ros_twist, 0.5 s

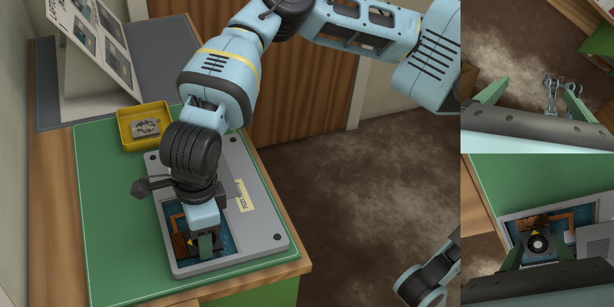R 606 -318 36, 1 1 -100, -32 -95 -1, 55. L 351 326 200, 0 0 -100, 0 -100 0, 110. Base. Camera 840 121 716, -40 -59 -70, -81 58 -2

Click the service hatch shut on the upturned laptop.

right_twist: {linear: {x: 0.000, y: 0.000, z: 0.005}, angular: {x: 0.00, y: 0.01, z: 0.00}}
right_gripper: {position: 0.067}
left_twist: {linear: {x: 0.000, y: 0.000, z: 0.000}, angular: {x: 0.00, y: 0.00, z: 0.00}}
left_gripper: {position: 0.110}
cmd_vel: {linear: {x: 0.000, y: 0.000}, angular: {z: 0.000}}
